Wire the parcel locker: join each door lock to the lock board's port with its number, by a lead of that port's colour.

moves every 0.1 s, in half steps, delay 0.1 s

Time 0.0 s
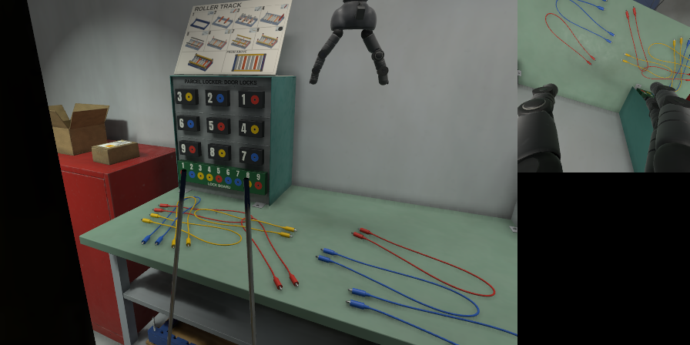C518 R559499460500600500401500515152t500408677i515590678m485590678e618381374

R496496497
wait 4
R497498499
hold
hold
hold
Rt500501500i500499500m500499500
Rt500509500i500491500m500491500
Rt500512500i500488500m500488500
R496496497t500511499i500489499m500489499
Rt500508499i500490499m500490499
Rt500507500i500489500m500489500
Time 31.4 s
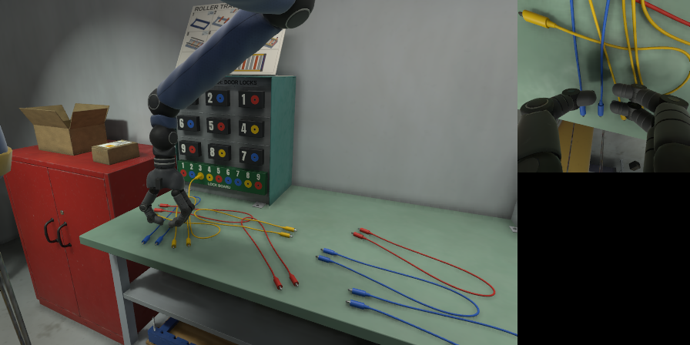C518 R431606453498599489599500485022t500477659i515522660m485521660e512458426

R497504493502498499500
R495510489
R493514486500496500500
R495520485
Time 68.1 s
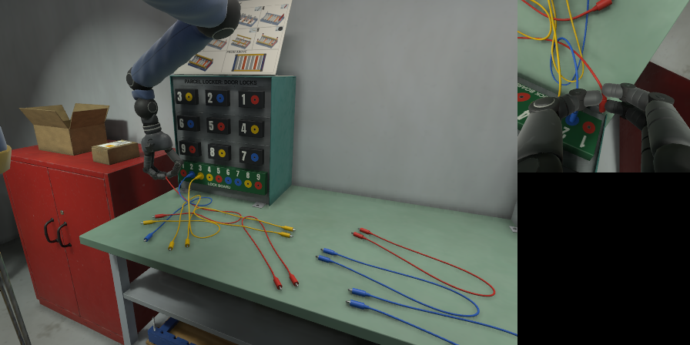C518 R414592518519598506404517521001t500486660i515506658m485513661e470462448

R509514533511540495500e459504513
R507510528507524497500
R508508521504512498500
R505502515
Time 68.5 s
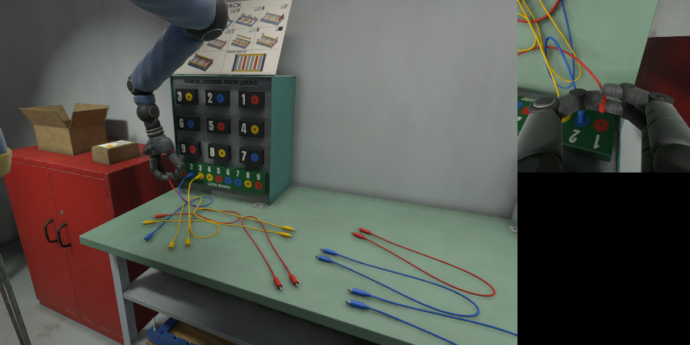C518 R417595525522597507411517541001t500486660i515506658m485513661e464462449

R502498508502500499500
hold
hold
R499498498
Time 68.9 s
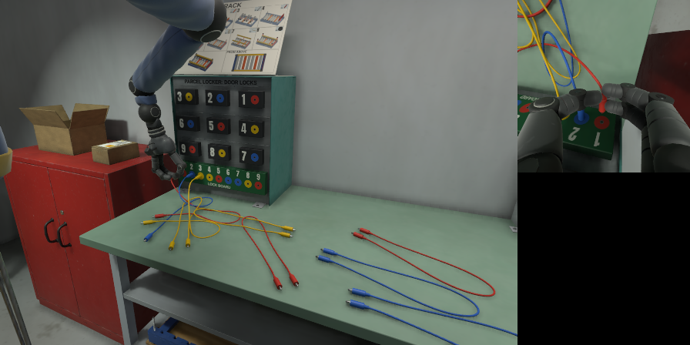C518 R417595526522597508411517541001t500486660i515506658m485513661e464463449

hold
R498498501
R500494504
R502492508500498500500
R503492512
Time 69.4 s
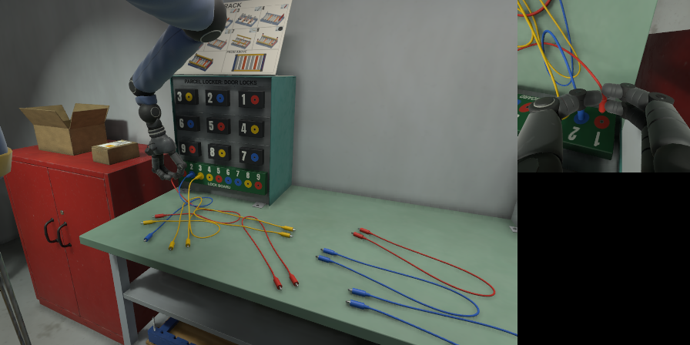C518 R418595527522597508411517541001t500486660i515506658m485513661e464462450

R505492515
R505494515
R503496512
R502498510
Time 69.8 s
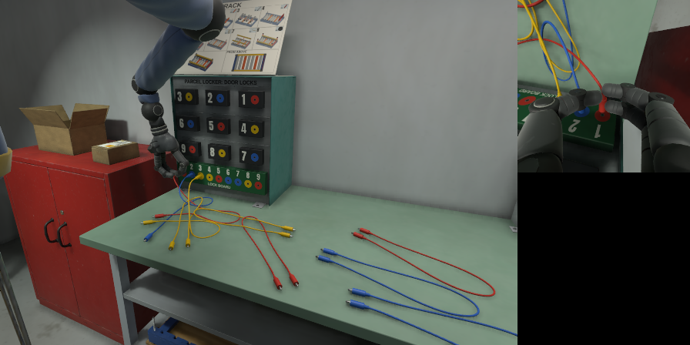C518 R419594530522597508410517541001t500486660i515506658m485513661e463462450

R503498512
R507498514
R509496518
R509494518
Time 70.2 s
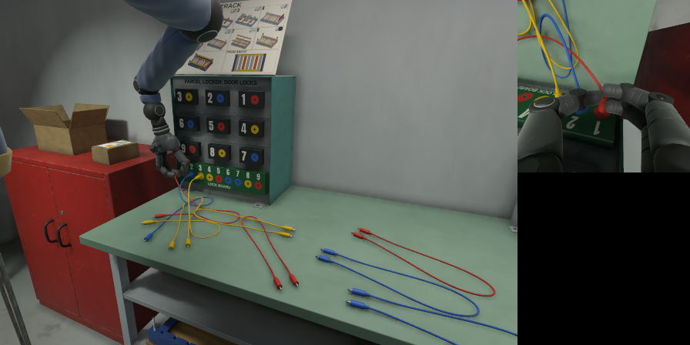C518 R420594533522597508410517540000t500486660i515506657m485513661e461463450

R507496514
R505496511
hold
hold
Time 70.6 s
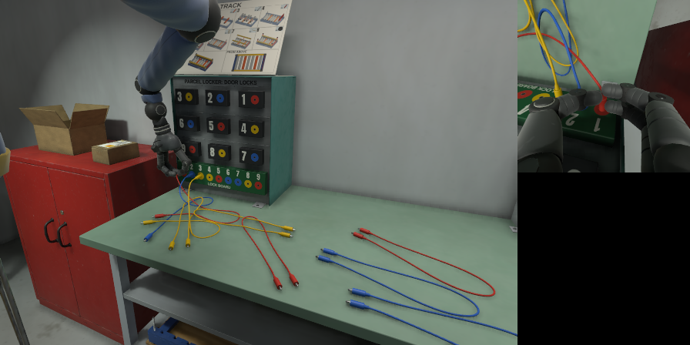C518 R420594533522597508410517540000t500486660i515506657m485513661e461463450

R502496504t500512492i500496498m500488494
R499498498t500504495i500504500m500496496
Rt500494498i500512502m500505498
Rt500491500i500515503m500509499
R497494499t500490500i500514503m500510500
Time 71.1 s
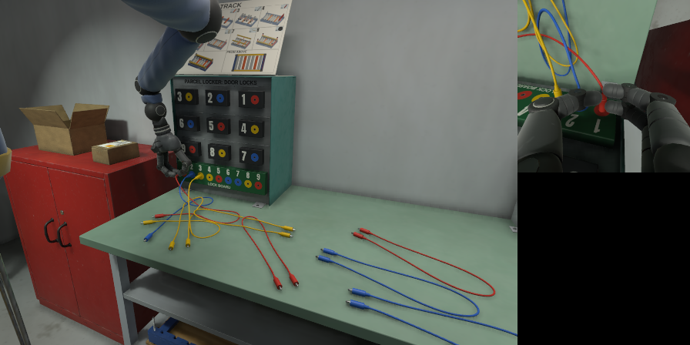C518 R420594534522597508410517541007t500484658i515512658m485514659e461463450

R495494494t500494500i500507501m500506500
R492484484t500498500i500502500m500502500
R490474469
R502468439500504500500t500501500e547474487
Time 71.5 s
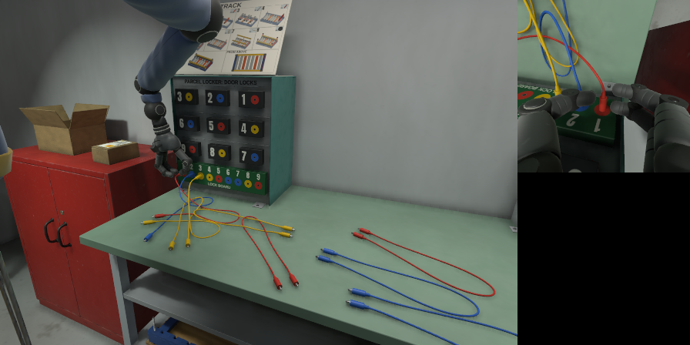C518 R420592532522597508410517541023t500476658i515522660m485522660e464461450

R521470408501510502500e577466476
R555478396502522504500e595456468
R579494396503536505500e609474455
R599502402505552506500e623500442
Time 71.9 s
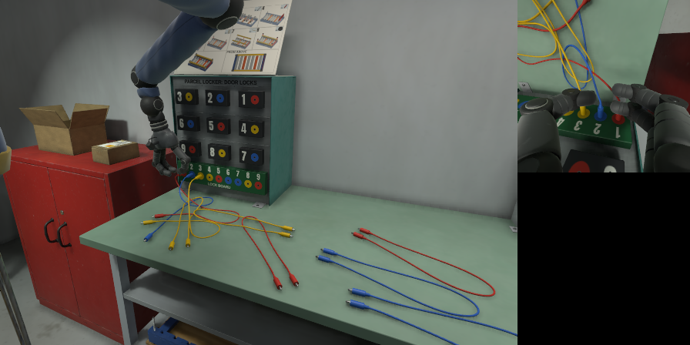C518 R427588513522597508415515551022t500477658i515522660m485522660e483453443

R605510413506560508500e625518432
R611514421504564509500e617526429
R613514426504566509500e612526423
R612518429504566509500e608526415
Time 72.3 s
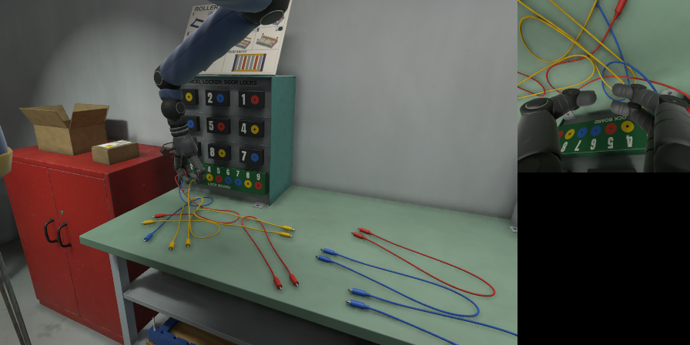C518 R450590496518598504444507582022t500477658i515522660m485522660e509457428

R617516433505566506500
R618522435504566505500
R619522439503568505500e585528409
R618524442503566505500e575524411
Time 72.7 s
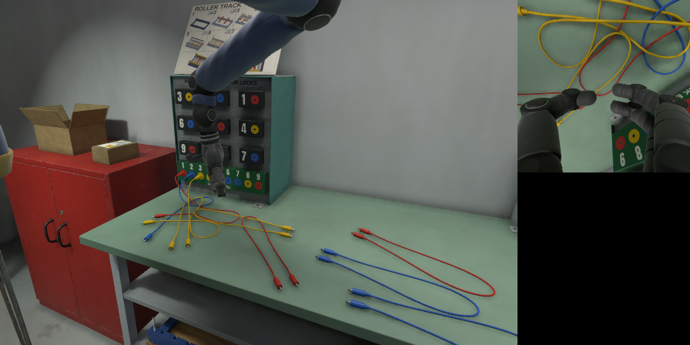C518 R475595482514599500489501599022t500477658i515522660m485522660e530462409

R617526444502562504500e567524413
R615528448501556502500e558526417
R604528453501546502500e547524427
R586526461502534499500e534522442
